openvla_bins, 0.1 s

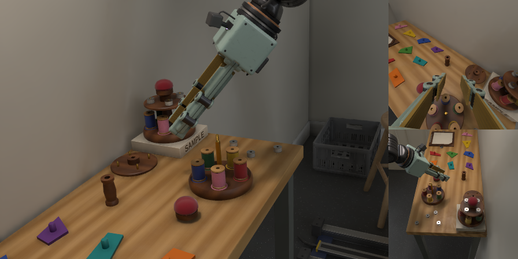R -26 -19 894, -60 75 28, -6 -39 92, 46. Camera 487, -9 -91 -39

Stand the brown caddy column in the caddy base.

112 135 125 128 128 128 66
